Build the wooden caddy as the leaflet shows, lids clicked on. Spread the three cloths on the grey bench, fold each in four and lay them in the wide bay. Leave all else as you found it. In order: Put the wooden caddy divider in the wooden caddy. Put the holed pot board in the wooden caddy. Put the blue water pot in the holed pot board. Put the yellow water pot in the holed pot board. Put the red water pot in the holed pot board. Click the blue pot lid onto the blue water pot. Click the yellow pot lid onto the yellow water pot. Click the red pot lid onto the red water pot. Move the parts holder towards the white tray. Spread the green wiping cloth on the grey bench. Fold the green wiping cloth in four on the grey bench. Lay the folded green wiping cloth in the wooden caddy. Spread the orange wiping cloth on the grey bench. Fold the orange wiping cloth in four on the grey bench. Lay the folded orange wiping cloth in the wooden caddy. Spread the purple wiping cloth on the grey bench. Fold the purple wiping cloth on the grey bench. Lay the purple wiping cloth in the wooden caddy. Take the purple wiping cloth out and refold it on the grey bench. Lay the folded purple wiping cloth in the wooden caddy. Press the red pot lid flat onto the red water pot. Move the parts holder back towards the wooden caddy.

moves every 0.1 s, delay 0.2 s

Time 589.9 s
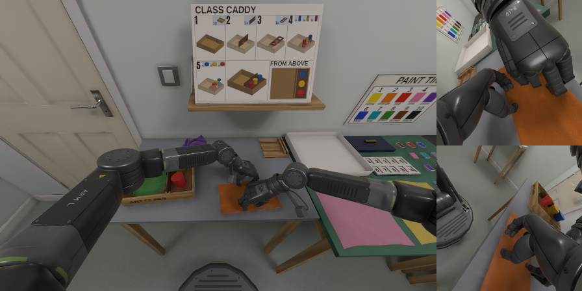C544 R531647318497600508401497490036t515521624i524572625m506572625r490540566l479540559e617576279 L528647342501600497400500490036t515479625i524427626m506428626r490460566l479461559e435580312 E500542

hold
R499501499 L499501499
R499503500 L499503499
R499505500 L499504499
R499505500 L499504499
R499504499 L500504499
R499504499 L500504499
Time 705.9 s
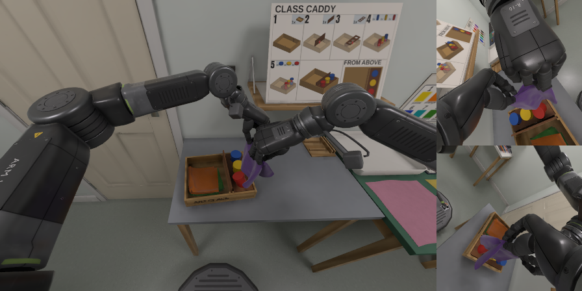C544 R529583323493596528401497488000t514537625i524551625m507552627r490543556l478542551e620557280 L526583343502600500401502486000t515462625i525448626m506446626r490457556l478458551e428543315 E500542

hold
hold
hold
hold
hold
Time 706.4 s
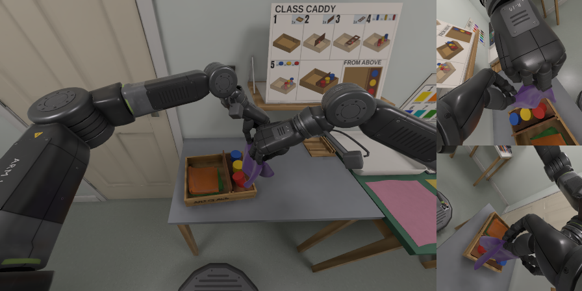C544 R529583323493596528401497488000t514537625i524551625m507552627r490543556l478542551e620557280 L526583343502600500401502486000t515462625i525448626m506446626r490457556l478458551e428543315 E500542

hold
hold
hold
hold
hold
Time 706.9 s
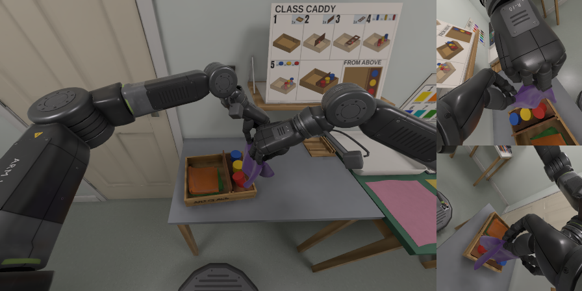C544 R529583323493596528401497488000t514537625i524551625m507552627r490543556l478542551e620557280 L526583343502600500401502486000t515462625i525448626m506446626r490457556l478458551e428543315 E500542

hold
hold
hold
R492499499 L492499500
R484499500 L484499500
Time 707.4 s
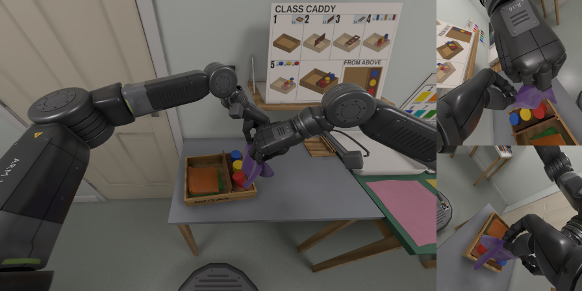C544 R529583323493596528401497488000t514537625i524551625m507552627r490543556l478542551e620557280 L526583343502600500401502486000t515462625i525448626m506446626r490457556l478458551e428543315 E500542

R478499501 L478499501
R476499501 L475499502
R474499502 L474499502
R473499502 L473499502
R471499502 L472499502e478501493
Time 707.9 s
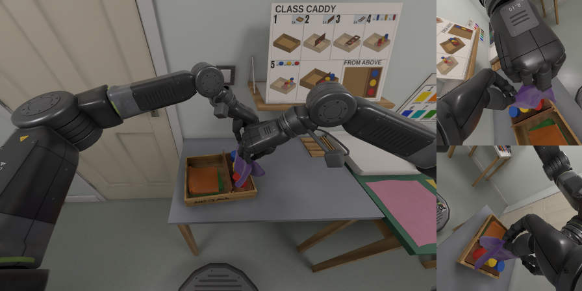C544 R521583324493596528401497488000t514537625i524551625m507552627r490543556l478542551e616557286 L518583344502600500401502486000t515462625i525448626m506446626r490457556l478458551e422544313 E500542

R469499502 L469500502e477501492
R467499502501499500500 L467499502e476503491
R466500502 L466500502e476504490
R465501502 L465500502
R464501503 L464501503
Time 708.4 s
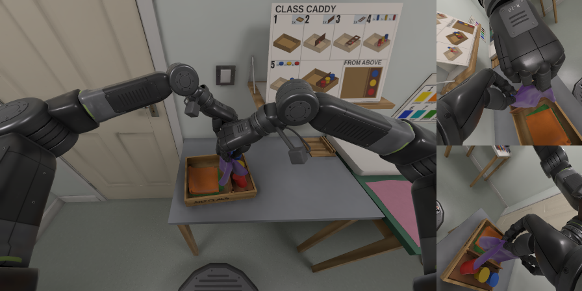C544 R505583326493596529401497487000t514537625i524551625m507552627r490543556l478542551e605556297 L502583346502600500401502486000t515462625i525448626m506446626r490457556l478458551e410545310 E500542

R464503503500500501500 L464504503
R463503503e469498517 L463504503
R463505503e469497515 L463504503500501501500
R462504503 L462505503
R462504502 L462504504500500501500
